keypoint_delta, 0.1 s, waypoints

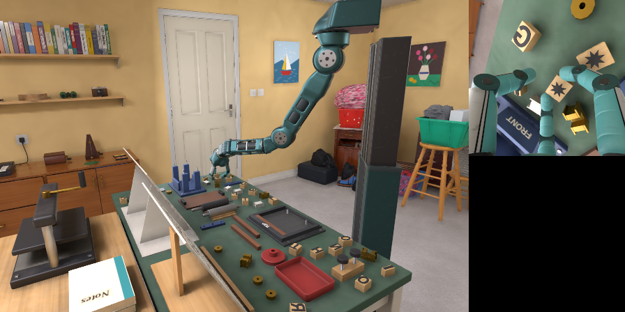R -108 487 1437, -20 90 38, 43 43 -79, 38, tips 0 -25 152, 24 14 153, -24 14 153. Base. Camera 526, -1 26 97, 100 3 0

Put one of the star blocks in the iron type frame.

R501481495501502496497499504t500499500i498499499m502499499 B500500500
